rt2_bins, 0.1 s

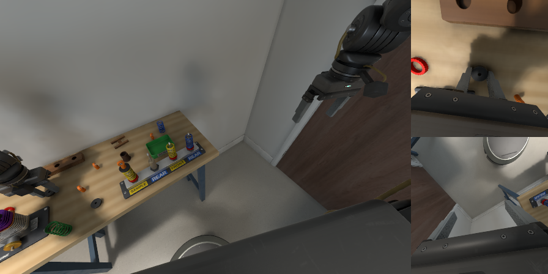R 375 -415 304, 0 0 -100, 0 100 0, 110. L 479 535 16, 0 0 -100, 25 -97 0, 35. Base. Camera 126 -18 583, 64 -16 -75, -23 -97 0

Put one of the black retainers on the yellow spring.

0 128 128 128 128 128 128 0 128 123 138 128 128 128 198 128 128 128
